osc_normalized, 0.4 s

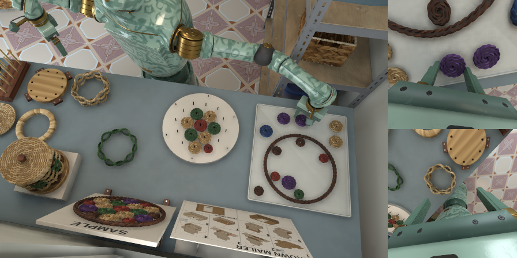R 397 -209 281, 1 0 -100, -33 -94 0, 110. L 110 785 29, 0 0 -100, -16 -99 0, 57. Base. Camera 798 621 1140, -35 -20 -92, -46 89 -1

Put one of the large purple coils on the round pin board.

[0.000, 0.000, 0.000, 0.000, 0.000, 0.000, -1.00, 0.189, -0.200, 0.295, -0.001, -0.003, -0.316, 0.11, 0.000, 0.000, 0.000]
